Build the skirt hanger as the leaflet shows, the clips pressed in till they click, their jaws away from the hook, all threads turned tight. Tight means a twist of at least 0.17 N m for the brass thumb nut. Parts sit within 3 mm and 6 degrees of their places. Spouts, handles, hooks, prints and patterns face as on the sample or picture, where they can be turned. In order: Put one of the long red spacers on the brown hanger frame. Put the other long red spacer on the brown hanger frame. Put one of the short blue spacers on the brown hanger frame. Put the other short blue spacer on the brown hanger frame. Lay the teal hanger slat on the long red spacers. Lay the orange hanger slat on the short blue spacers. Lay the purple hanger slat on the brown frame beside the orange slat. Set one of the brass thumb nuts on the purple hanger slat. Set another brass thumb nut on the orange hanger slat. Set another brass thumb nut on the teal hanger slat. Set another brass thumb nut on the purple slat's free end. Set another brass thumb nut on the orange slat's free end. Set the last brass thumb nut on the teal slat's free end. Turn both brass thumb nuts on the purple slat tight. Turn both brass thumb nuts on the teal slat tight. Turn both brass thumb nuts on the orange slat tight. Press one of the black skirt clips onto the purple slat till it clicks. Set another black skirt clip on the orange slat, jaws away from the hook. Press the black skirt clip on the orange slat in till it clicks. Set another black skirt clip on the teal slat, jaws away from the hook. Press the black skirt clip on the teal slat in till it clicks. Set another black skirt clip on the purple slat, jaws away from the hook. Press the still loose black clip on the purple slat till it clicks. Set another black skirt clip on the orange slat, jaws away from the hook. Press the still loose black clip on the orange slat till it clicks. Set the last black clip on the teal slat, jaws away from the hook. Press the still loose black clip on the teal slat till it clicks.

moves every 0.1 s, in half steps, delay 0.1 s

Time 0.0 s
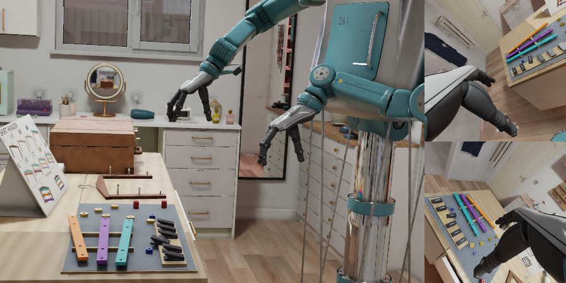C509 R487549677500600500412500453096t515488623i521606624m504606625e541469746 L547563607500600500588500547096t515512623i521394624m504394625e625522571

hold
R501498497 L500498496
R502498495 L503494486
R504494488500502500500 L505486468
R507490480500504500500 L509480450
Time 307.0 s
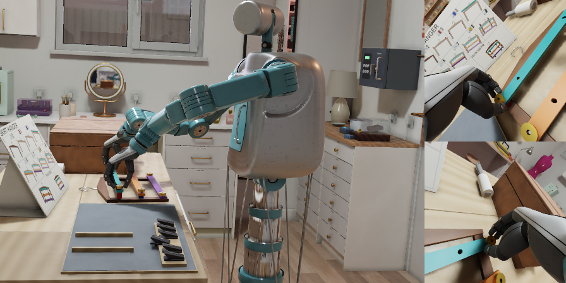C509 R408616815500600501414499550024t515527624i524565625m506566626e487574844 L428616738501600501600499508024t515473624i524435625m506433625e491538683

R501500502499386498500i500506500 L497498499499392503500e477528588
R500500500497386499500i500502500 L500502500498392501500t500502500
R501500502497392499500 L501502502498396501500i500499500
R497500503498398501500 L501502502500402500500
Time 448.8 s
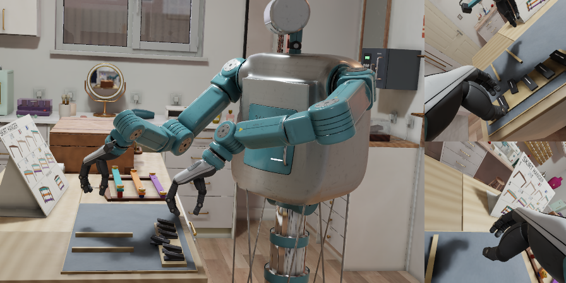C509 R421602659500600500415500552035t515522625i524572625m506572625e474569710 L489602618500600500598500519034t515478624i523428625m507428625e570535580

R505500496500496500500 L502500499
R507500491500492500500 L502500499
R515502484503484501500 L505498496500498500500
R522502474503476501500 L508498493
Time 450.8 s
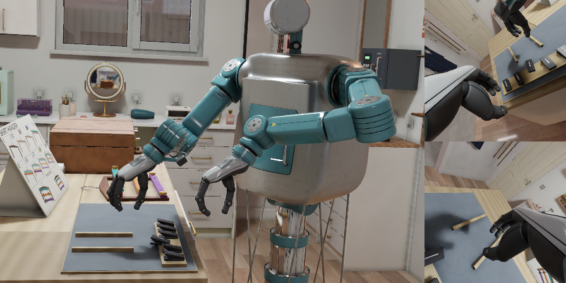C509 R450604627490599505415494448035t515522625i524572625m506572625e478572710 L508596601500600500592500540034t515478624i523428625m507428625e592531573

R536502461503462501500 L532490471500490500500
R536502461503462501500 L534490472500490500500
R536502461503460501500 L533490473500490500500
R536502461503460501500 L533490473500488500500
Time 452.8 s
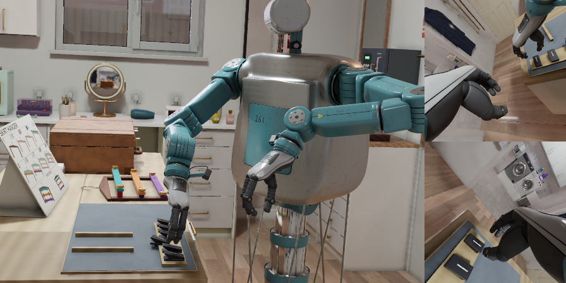C509 R482611593481598497515500401035t515522625i524572625m506572625e481556689 L532588581500600500577500564034t515478624i523428625m507428625e620525574

hold
hold
R501508502
R499516503e500498500
R500528504e497496499
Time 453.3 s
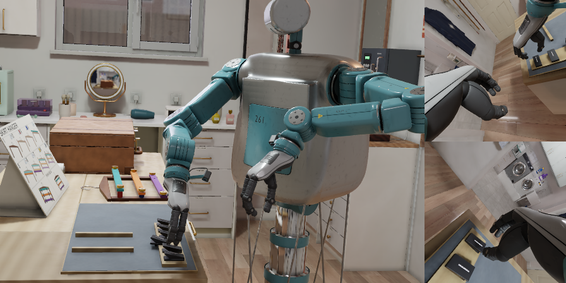C509 R481612593481598497515500401035t515522625i524572625m506572625e481556689 L532588581500600500577500564034t515478624i523428625m507428625e620525574

R500532504e497496499
R500534504e501500497
R498528501e505500496
R500524500e506500493
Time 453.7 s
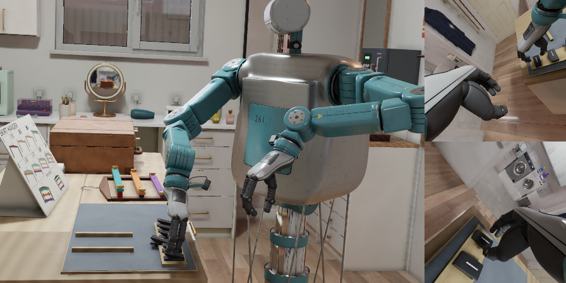C509 R481619594481598497515500401035t515522625i524572625m506572625e481556689 L532588581500600500577500564034t515478624i523428625m507428625e620525574

R500518500e504498494
hold
hold
hold
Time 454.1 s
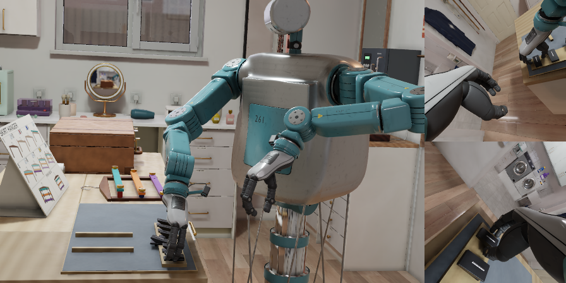C509 R481622594481598497515500401035t515522625i524572625m506572625e482556688 L532588581500600500577500564034t515478624i523428625m507428625e620525574

Rt500506500i500495500m500494500
Ri500490500m500490500
Rt500506500i500496500m500495500
Rt500505500i500495500m500495500
Rt500502499i500499500m500499499
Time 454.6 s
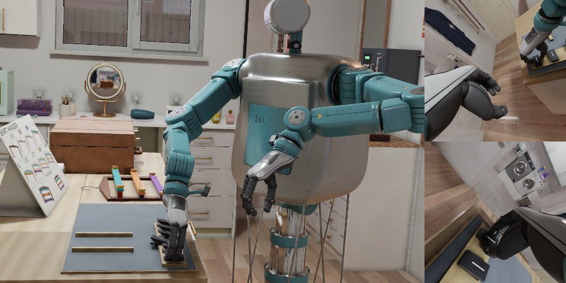C509 R481622594481598497515500401023t515527625i524565625m506565626e482556688 L532588581500600500577500564034t515478624i523428625m507428625e620525574

Rt500507498i499496499m500496498
R500502500t501513496i499494498m500494497
Rt501514496i499494498m500494498
R500498500i499494498m500493498
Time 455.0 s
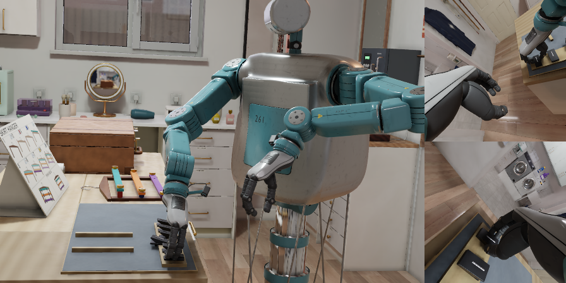C509 R481622594481598497515500401020t515528624i524564625m506564625e482556688 L532588581500600500577500564034t515478624i523428625m507428625e620525574

R500492500
R500484500
R500474500
R500466500e480476499
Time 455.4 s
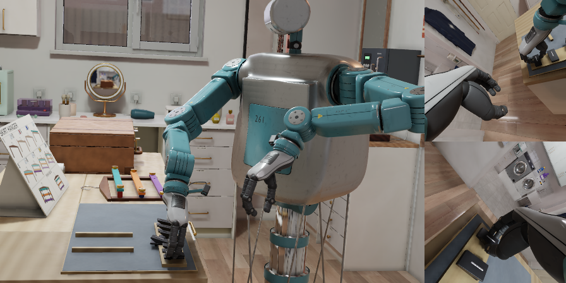C509 R481621594481598497515500401019t515529624i524564625m507564625e481555688 L532588581500600500577500564034t515478624i523428625m507428625e620525574

R500464500e478470498
R500470500
R500480500
R500488500
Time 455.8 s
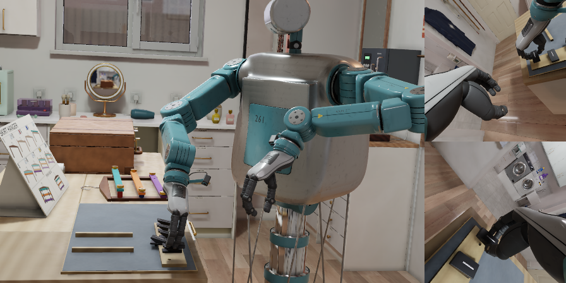C509 R481615594481598497515500401019t515529624i524564625m507564625e477551689 L532588581500600500577500564034t515478624i523428625m507428625e620525574

hold
hold
hold
R502500499e504510500
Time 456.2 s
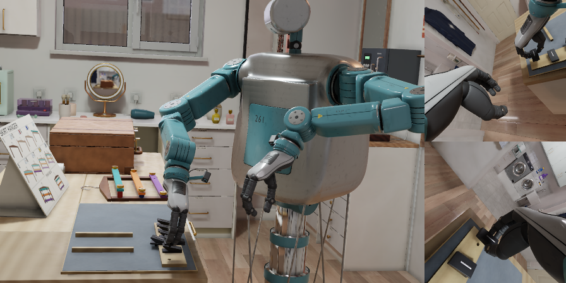C509 R481613594481598497515500401019t515529624i524564625m507564625e477550689 L532588581500600500577500564034t515478624i523428625m507428625e620525574

Re514526503
Re521538505
R500500500e526540505
Re529540504
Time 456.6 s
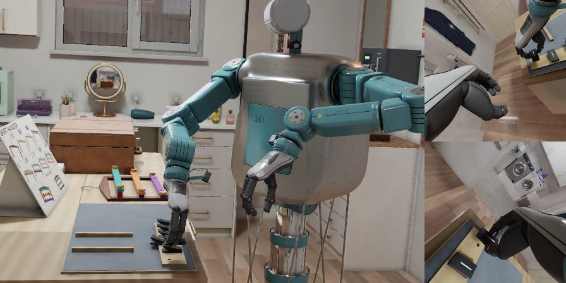C509 R481613594481598497515500401019t515529624i524564625m507564625e479555690 L532588581500600500577500564034t515478624i523428625m507428625e620525574

Re533538503
Re536534499
Re540532498
Re541528495
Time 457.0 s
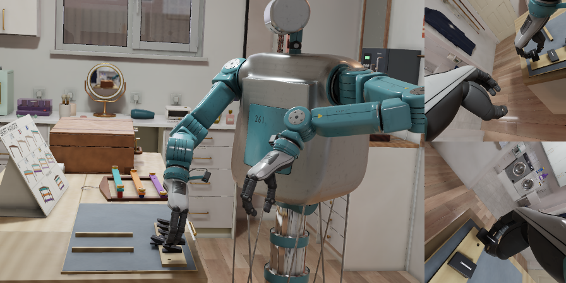C509 R481613594481598497515500401019t515529624i524564625m507564625e486562690 L532588581500600500577500564034t515478624i523428625m507428625e620525574

Re543526495
Re540520493
R500500500
hold
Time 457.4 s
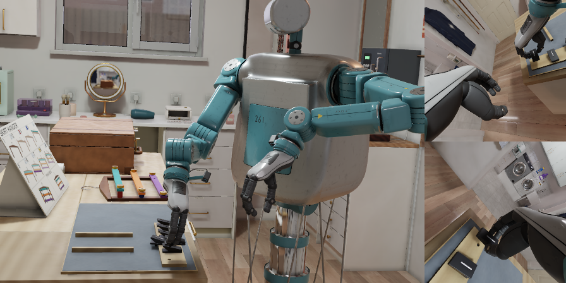C509 R481613594482598497515500401019t515529624i524564625m507564625e494568689 L532588581500600500577500564034t515478624i523428625m507428625e620525574

L500500500
hold
hold
R500490500t502516495i499492498m499492497
R500478500t503526490i498487496m499487494e489494500
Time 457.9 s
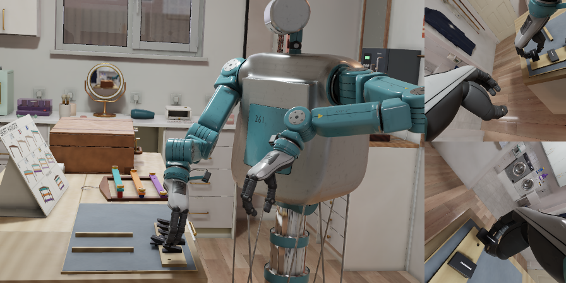C509 R481613594481598497515500401019t515529624i524564625m507563625e495568689 L532588581500600500577500564034t515478624i523428625m507428625e620525574

R498458501t503530488i498485495m499485493e473484502
R498440501t503530488e460474500
R499422503e447462501
R496416508t503528489m499486494e439454504
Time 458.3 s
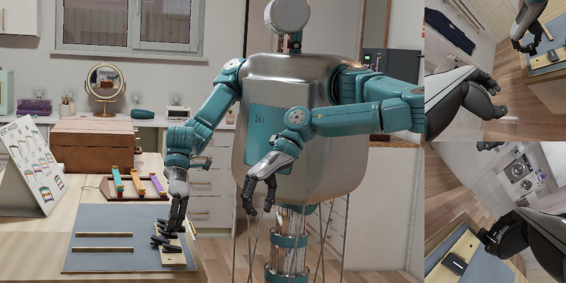C509 R481603594481598497515500401018t515530624i524563625m506563625e490565690 L532588581500600500577500564034t515478624i523428625m507428625e620525574

R489426523501500497500t503526490i498486496e435458516
R481446541t502525491i498487496m500487495e444476532
R471470564502500495500t502523491i498488496m500489495e449502553
R463486584502500493500t502522493i498489497m500489496
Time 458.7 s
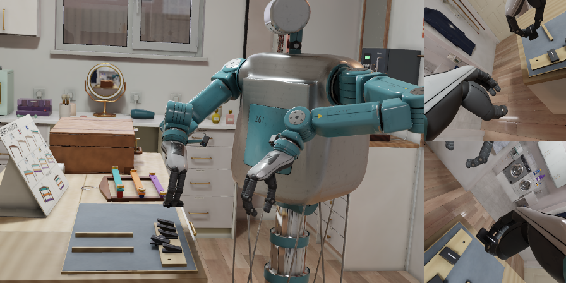C509 R478589600482598497515500401018t515530624i524563625m506563625e478558693 L532588581500600500577500564034t515478624i523428625m507428625e620525574

R457498597503500490500t502520494i498490497m499490496
R453498603503500490500t502519494
R451500604501498491500t501518495i499491497m500491497
R452500606502498493500t501516495m500492497
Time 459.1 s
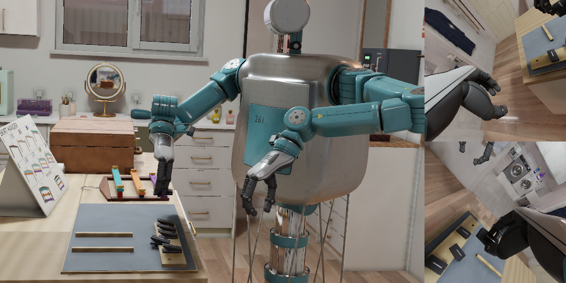C509 R470588620488599498515500401018t515530624i524563625m506563625e468562710 L532588581500600500577500564034t515478624i523428625m507428625e620525574

R455502607504500492500i499492497
R457502606504500492500
R462502608
R464500610502498495500t502518494i499491497m500491496
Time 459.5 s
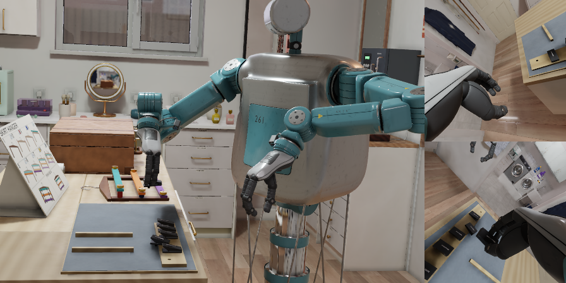C509 R462588639492600499516500401019t515529624i524563625m506563625e463564730 L532588581500600500577500564034t515478624i523428625m507428625e620525574

R469500612t502520493i499490497m499490496
R473500610t502521493
R480500612501500497500m499489496
R485500613t502522493i498489497
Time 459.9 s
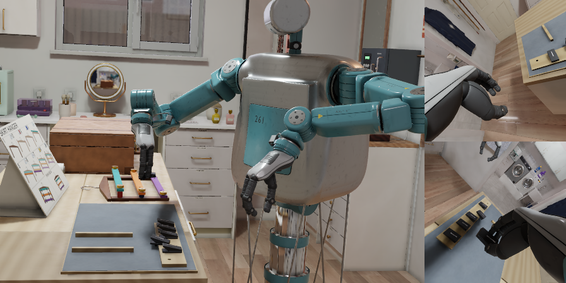C509 R455588665494600499517500401018t515530624i524563625m506563625e462561753 L532588581500600500577500564034t515478624i523428625m507428625e620525574

R489500613
R493500614501498502500
R498500610501498504500t502520494i498490497m500490496
R503500604502500506500t502518494i498491497m500491496
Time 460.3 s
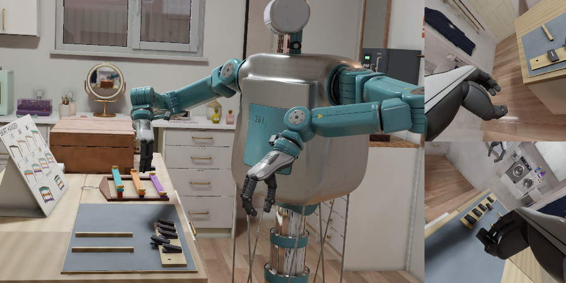C509 R453588686494600499517500401018t515530624i524563625m506563625e466550778 L532588581500600500577500564034t515478624i523428625m507428625e620525574

R506500590501500504500t501517495i499492497m500492496
R511500575501498504500t501516495e506290528
R510500567501498504500t501517495e511314500
R506500579500500506500t502519494i499491497m499491496
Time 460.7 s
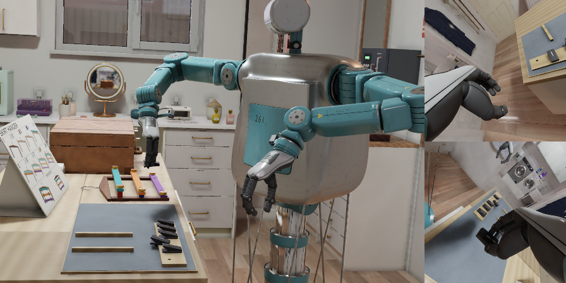C509 R455588707491600500519502402019t515529624i524563625m506563625e470516793 L532588581500600500577500564034t515478624i523428625m507428625e620525574

R509500597500500506500t502521493i498490497m499490496
R510498612501500508500
R516500616501500508500
R518502615500498506500
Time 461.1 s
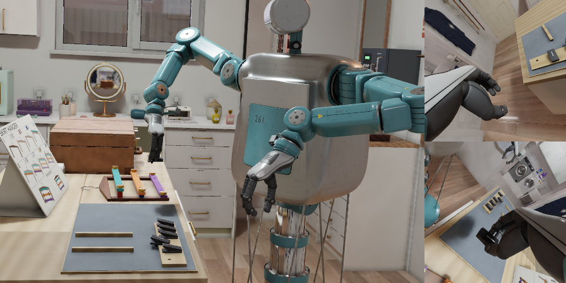C509 R456587724486599500518502402018t515530624i524563625m506563625e480494797 L532588581500600500577500564034t515478624i523428625m507428625e620525574

R518502615500498506500
R517502613500498506500
R519504606502498506500
R515512592502498506500
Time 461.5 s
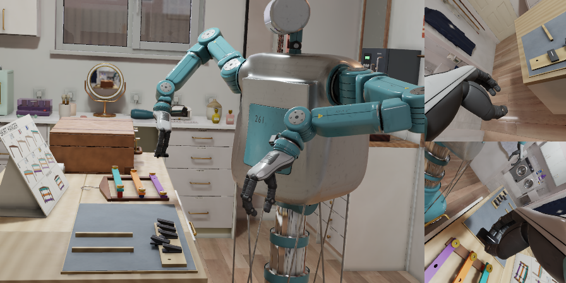C509 R459587750480598499519503402018t515530624i524563625m506563625e501493807 L532588581500600500577500564034t515478624i523428625m507428625e620525574

R511528575501498504500
R506548551
R502570529501500502500
R500582513
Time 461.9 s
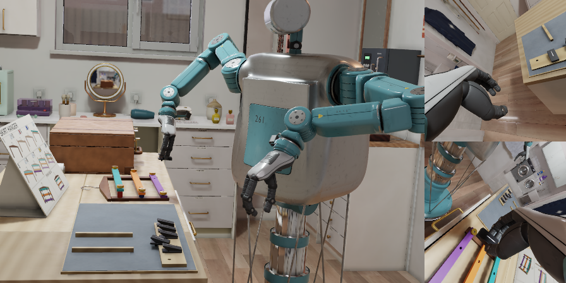C509 R462595764477597499519503402018t515530624i524563625m506563625e511497811 L532588581500600500577500564034t515478624i523428625m507428625e620525574

R500578504
R500564500
R500542500502500499500
R500524500
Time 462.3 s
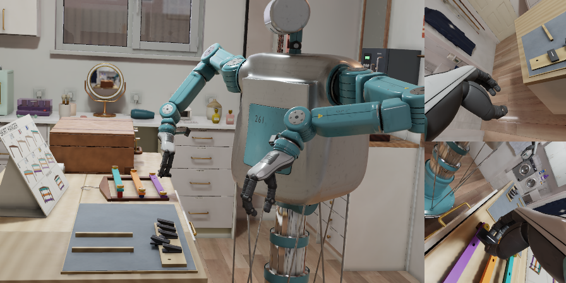C509 R461610765477597499519503402018t515530624i524563625m506563625e505507812 L532588581500600500577500564034t515478624i523428625m507428625e620525574

hold
hold
hold
R500506500
R501514502499498498500
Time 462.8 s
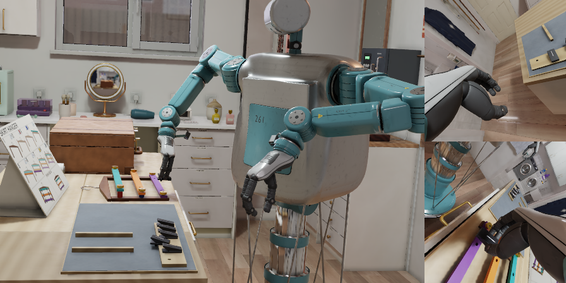C509 R461612765477597499519504402018t515530624i524563625m506563625e503509812 L532588581500600500577500564034t515478624i523428625m507428625e620525574

R499526503500496496500e477510496
R499532503500496496500
R499528503500498496500 L500500500
R500520500
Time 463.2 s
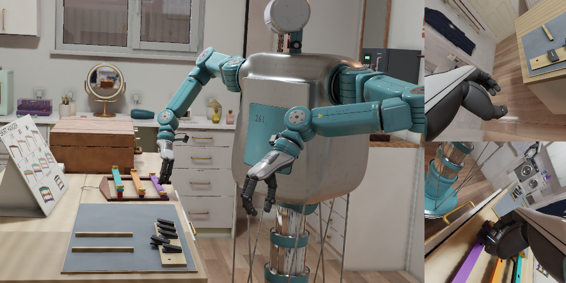C509 R461615765479598499521504402018t515530624i524563625m506563625e500512811 L532588581500600500577500564034t515478624i523428625m507428625e620525574

R501514502
R500512500
R500510500
R500508500
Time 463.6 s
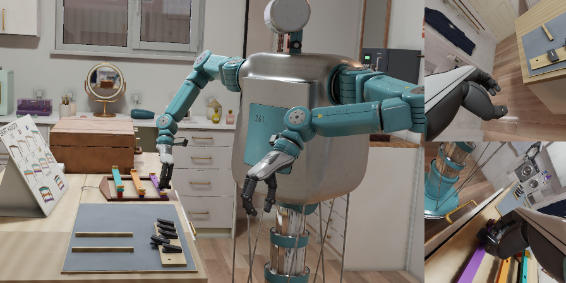C509 R461620766480598499521503402018t515530624i524563625m506563625e498514811 L532588581500600500577500564034t515478624i523428625m507428625e620525574

R500504500
Rt501521493i499489496m500490496
hold
hold
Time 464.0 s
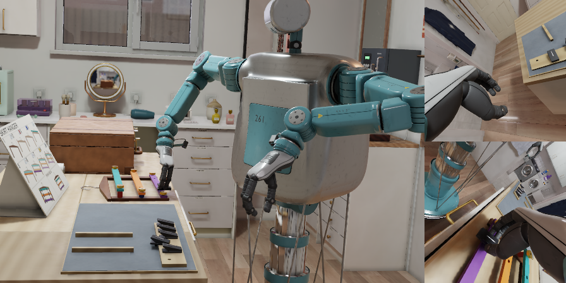C509 R461621766480598499521503402018t515530624i524563625m506563625e497515811 L532588581500600500577500564034t515478624i523428625m507428625e620525574

R501506502
R501514502
R499518503
R500522504t502523492i498490497
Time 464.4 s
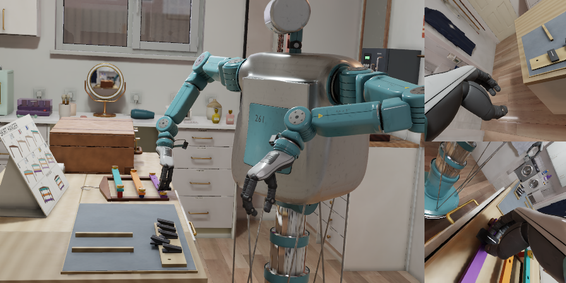C509 R462622766480598499521503402018t514529624i524562624m506563625e497515811 L532588581500600500577500564034t515478624i523428625m507428625e620525575

R498528507t504526491i498489497m500489496
R499534509t505528490i498488497m500488496
R498538511t505529489m500488496
R496502501500500500500t505530488i498488496m499488495
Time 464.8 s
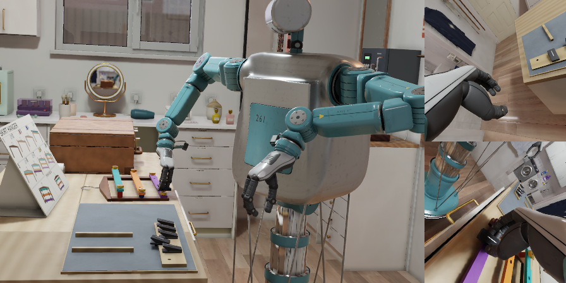C509 R462623766480598498521502402018t513529624i524561624m506562624e497517811 L533588580499600500577500564034t515478624i523428625m507428625e620525575

Ri498489497
R496506500
hold
hold
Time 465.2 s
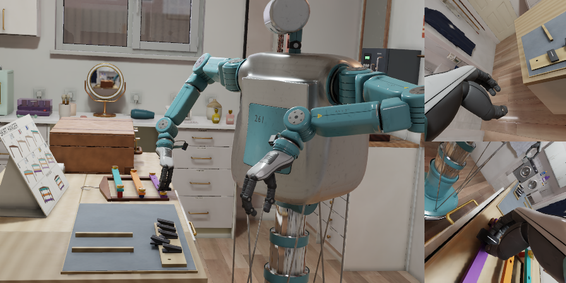C509 R462622766480598497521502402018t514529624i524562625m506563624e498517811 L532588581500600500577500564034t515478624i523428625m507428625e620525575

R496504501500500500500
hold
R499502503
R499500503
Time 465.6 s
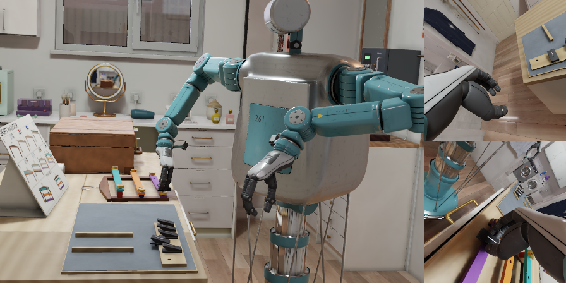C509 R462622766480598497522502402018t514529624i524562625m506563624e498517811 L532588581500600500577500564034t515478624i523428625m507428625e620525574

R498500501t503526491i498488496m500488495
R496500500502500499500t503523492i498489496m500489496
R493500498504500499500t503522493i498490497
R492496501t502520494i499491497m499490497
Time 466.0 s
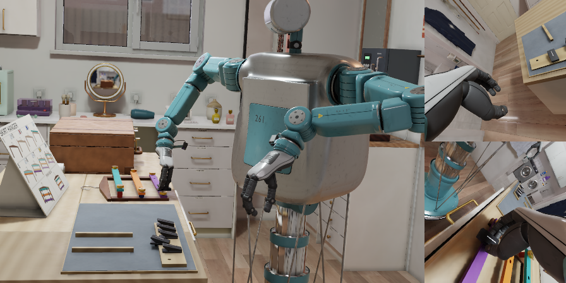C509 R461622766481598498522502402018t514529624i523562625m507563625e498516811 L532588581500600500577500564034t515478624i523428625m507428625e620525574

R496492501t502519494m499491496
Rt502518495i499492498m499492497
Rt501517495i499493498
hold
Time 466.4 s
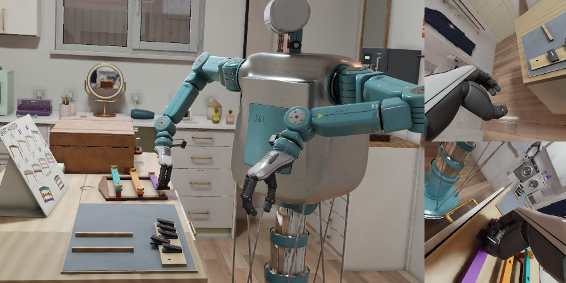C509 R460621766481598499522503402019t514528624i524562625m506562625e497516811 L532588581500600500577500564034t515478624i523428625m507428625e620525574

Rm500493497
hold
R499500498t501517495
R499506498
R500508500
hold
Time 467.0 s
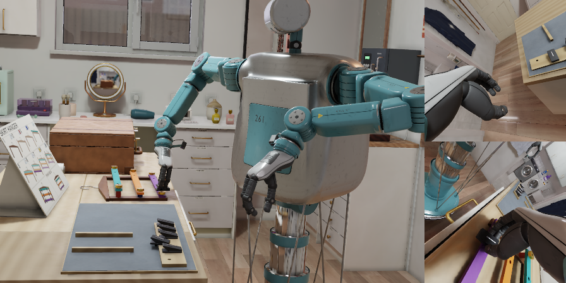C509 R460622766481598499522503402019t514528624i524562625m506562625e496516811 L532588581500600500577500564034t515478624i523428625m507428625e620525574

hold
Rt501519494m500492497
hold
Ri498492497
Re510508505
Re525520510
Rt501521493i499491497m499491496e537530512
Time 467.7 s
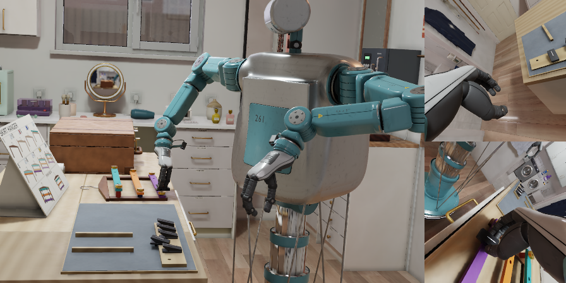C509 R460622766481598499522503402019t514528624i523562625m507562625e497517811 L532588581500600500577500564034t515478624i523428625m507428625e620525575

Rt501522493e545540513
R500500500i499490497m499490496e548546510 Le500502500
Rt502523492e552552506
Re550554503
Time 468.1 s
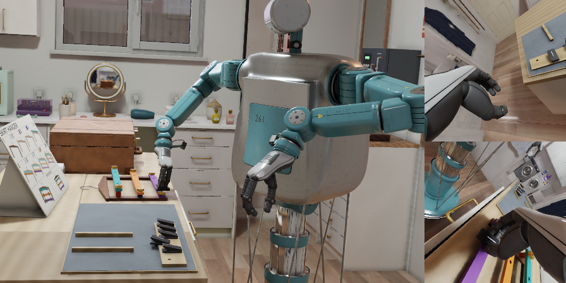C509 R460622766481598499522503402018t513529624i524562625m506562624e506525813 L532588581500600500577500564034t515478624i523428625m507428625e620525575

Rt501523492e552562497
Re552568491
R500500500501498502500e551576483
Re548578475
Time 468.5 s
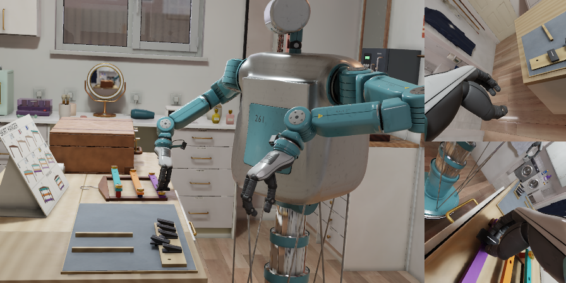C509 R460622766481598499521503402018t513529624i524562625m506562625e517537813 L532588581500600500577500564034t515478624i523428625m507428625e620525574

Re544580469
Rt501522493e538582460
Re525564465
hold
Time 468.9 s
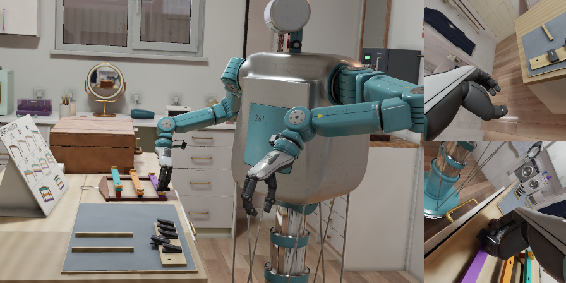C509 R461622766480598499522503403018t513529624i524562625m506562625e526554806 L532588581500600500577500564034t515478624i523428625m507428625e620525575

Rt501521493i498491497m500491496
hold
Rt501520493i499491497
hold
R500502500t500512497i499495499m500495498
Rt500501500i499500500m500499500
Rt500499500i499501500m500501500e495488508
